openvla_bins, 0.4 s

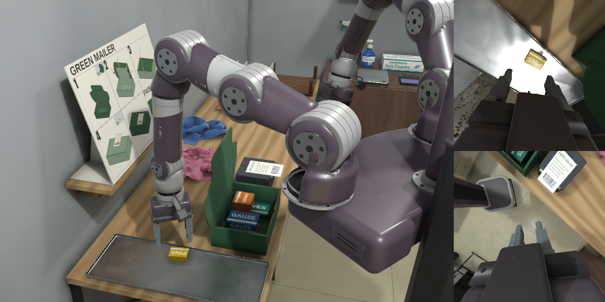R 306 -84 1378, -21 92 34, -57 -40 72, 28. L -137 224 1148, 1 88 48, 97 -12 21, 69. Base. Camera 841, 0 -87 -49

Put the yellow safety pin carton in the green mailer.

129 128 128 128 128 128 75 137 139 152 127 182 158 188 128 128 128
